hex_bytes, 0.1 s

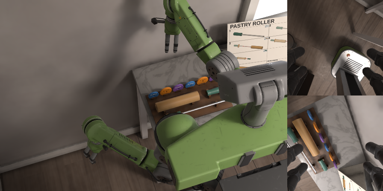R 83 1345 1061, -2 100 8, 7 -8 99, 101, tips 18 -59 147, 18 57 147, -18 57 147, -18 -57 147. L -221 1495 603, -4 100 8, 72 -3 69, 100, tips 18 59 147, 18 -57 147, -18 -57 147, -18 57 147. Base. Camera 1710, -3 87 50, 100 3 0

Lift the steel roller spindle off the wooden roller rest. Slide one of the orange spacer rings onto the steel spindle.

7FC80380180080080050B8008278018007D38008007D380080082D8007FF8047FF8008008005178007DB80280082A80080082A8008007D6800800800800
